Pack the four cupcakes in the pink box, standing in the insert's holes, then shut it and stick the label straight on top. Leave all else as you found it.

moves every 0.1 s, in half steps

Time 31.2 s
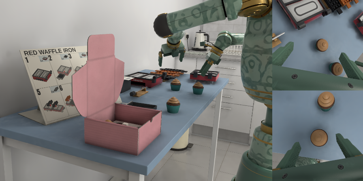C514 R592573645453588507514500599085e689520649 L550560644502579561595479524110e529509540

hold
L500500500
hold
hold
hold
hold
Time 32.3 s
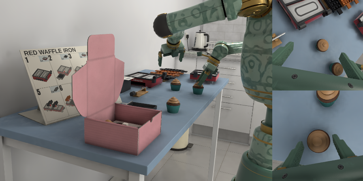C514 R589589645454588506514500599069e686527644 L549560643502579561595479524110e529509540

R494536500
R496518500
hold
hold
R501498498502500501490
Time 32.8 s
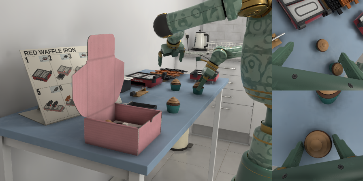C514 R588594645454588506514500599069e684529642 L549560643502579561595479524110e529509540

hold
hold
hold
R500500500500500500495
hold
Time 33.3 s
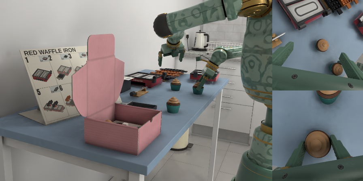C514 R588594645453588507514500599057e684529642 L549560643502579561595479524110e529509540

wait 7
R500498500
hold
hold
hold
R503466499498494499500
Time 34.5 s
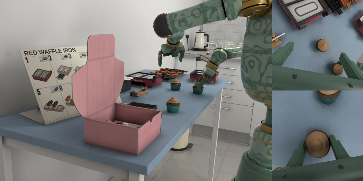C514 R588593645454588506513500599055e684529642 L549560643502579561595479524110e529509540

R505438498498486499500
R511446500500478500500
R516468498501470498500
R519480496501466498500
R519482495500466500500 L505504504499502502475
